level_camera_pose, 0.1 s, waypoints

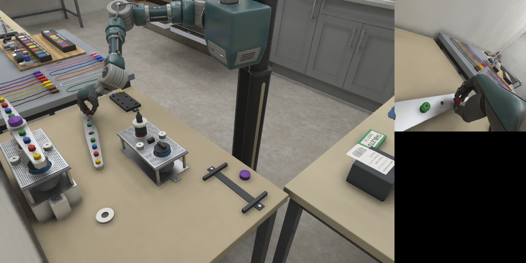R -429 624 962, -20 98 9, -92 -22 33, 8, tips 15 36 123, 23 60 126, 7 58 124, -10 41 56, -22 41 51. Base. Camera 1458, -1 60 80, 100 1 0
R393656490480598509408478533008t500500500i500500500m500500500r500500500l500500500 B500500500

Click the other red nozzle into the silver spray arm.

R392655491492600505406491534000t501508498i499494498m500497499r500501499
